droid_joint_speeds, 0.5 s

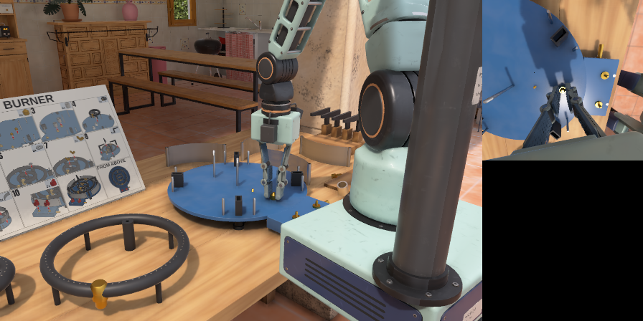R joints 31 28 18 127 -19 28 -115, 395 -103 64, 0 -1 -100, -89 -45 0, 14. Torso joints 379. Base. Camera -263 520 462, 73 -59 -34, -62 -78 0

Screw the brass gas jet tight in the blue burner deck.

[-0.42, -0.03, -0.49, 0.00, 0.51, -0.03, 1.60, 1.00, 0.000, 0.000, 0.000, 0.000]
